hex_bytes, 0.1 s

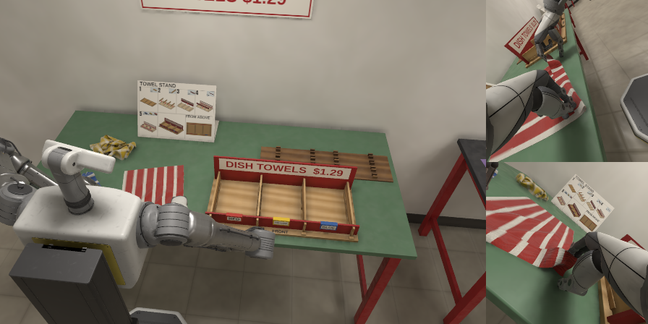R -264 1339 1049, -2 97 25, -9 -25 96, 36, tips 14 24 134, 26 76 135, 7 77 135, -11 44 70. L -502 1343 1022, 0 100 0, -98 0 -19, 0, tips 19 -51 134, 28 -55 136, 5 -40 129, -11 -46 61. Base. Camera 1363, 1 70 72, 100 -1 0

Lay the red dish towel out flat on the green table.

8097C97F281D80A7E1A798008008008008008008008008008008008008268157FF8007FF833FFF800800800800800800800800800800800800800800800
